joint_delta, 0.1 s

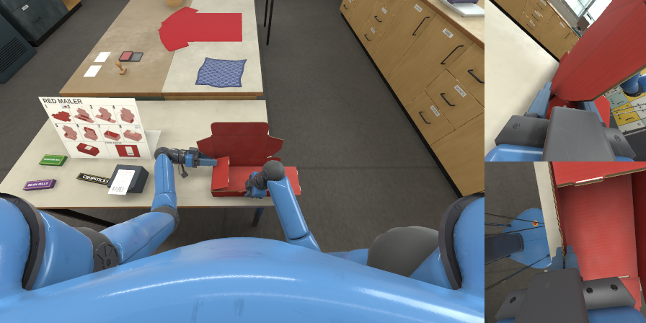R joints -22 -7 119 19 -104 -64, 358 -28 850, 0 35 -94, 100 3 1, 7. L joints 17 16 67 77 -105 -68, 508 128 886, 1 -98 -18, -85 -10 52, 53. Torso joints 674. Base. Head 0 60. Camera 95 0 1583, 50 0 -87, 0 -100 0

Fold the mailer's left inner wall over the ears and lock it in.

R497502490500502493493 L497497503483506496499 B500500500
